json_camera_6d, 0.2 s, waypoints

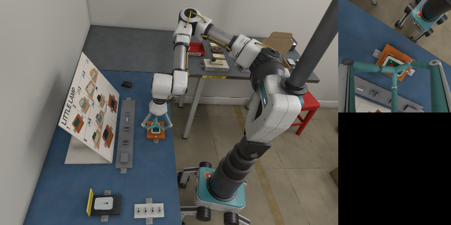R -67 82 1062, -13 66 74, 8 75 -66, 0, tips 0 -4 163, 4 3 164, -6 3 165. Base. Camera 864, 12 -66 -74
{"arm": {"position": [-0.067, 0.082, 1.062], "rotation": [0.989, 0.026, 0.146, 0.077, 0.749, -0.658], "gripper": 0.000, "thumb": [0.000, -0.004, 0.163], "index": [0.004, 0.003, 0.164], "middle": [-0.006, 0.003, 0.165]}, "base": [0.000, 0.000, 0.000]}

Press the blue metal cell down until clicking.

{"arm": {"position": [-0.065, 0.085, 1.067], "rotation": [0.990, 0.014, 0.137, 0.079, 0.753, -0.653], "gripper": 0.000, "thumb": [0.000, -0.003, 0.164], "index": [0.000, 0.000, 0.163], "middle": [0.000, 0.000, 0.164]}, "base": [0.000, 0.000, 0.000]}
